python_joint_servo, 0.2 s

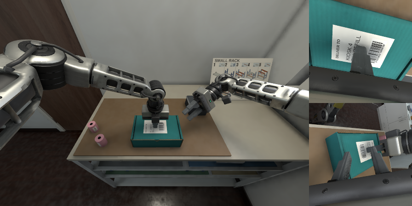R joints 76 47 -91 78 -38 82 7, 422 -148 175, -42 73 -53, 0 59 81, 40. L joints 97 8 -117 90 -82 64 -102, 420 -3 100, 0 0 -100, 1 -100 0, 0. Torso joints 479. Base. Head 0 43. Camera 122 1 528, 73 0 -68, 0 -100 0
right.servo_j([1.332, 0.829, -1.584, 1.357, -0.669, 1.438, 0.122])
right.gripper.move(0.040)
left.servo_j([1.697, 0.146, -2.042, 1.569, -1.434, 1.118, -1.774])
left.gripper.move(0.000)
torso.move(0.479)
base.move(0.000, 0.000, 0.000)
head.move(0.001, 0.752)

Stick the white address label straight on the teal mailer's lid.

right.servo_j([1.332, 0.826, -1.585, 1.350, -0.668, 1.442, 0.120])
left.servo_j([1.690, 0.146, -2.046, 1.565, -1.438, 1.113, -1.776])
